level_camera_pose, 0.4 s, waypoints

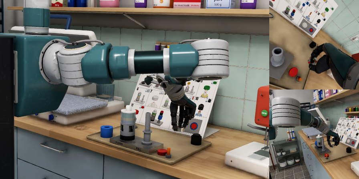R 180 358 1318, 1 100 2, 62 -2 79, 31, tips 15 23 124, 24 68 126, 6 70 125, -10 40 59, -21 40 54. Base. Camera 469, 1 17 99, 100 -4 0
R545590580501600502562498579031t500500500i500500500m500500500r500500500l500500500 B500500500

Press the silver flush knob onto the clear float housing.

R532571586500600501562499579016t502517496i499491498m500493498r500501498l500502498
